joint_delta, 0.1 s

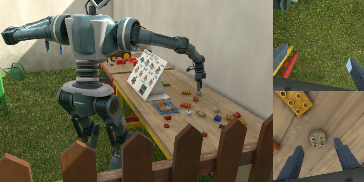R joints 73 52 -107 41 -81 61 -98, 499 -573 54, 0 -13 -99, 100 -4 0, 56. L joints 108 120 -95 139 92 -104 19, 199 431 283, 0 0 -100, -1 100 0, 110. Torso joints 408. Base. Camera -1129 -713 653, 87 33 -37, 37 -93 2

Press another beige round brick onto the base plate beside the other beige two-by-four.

R487488504476507493498500 B500500500
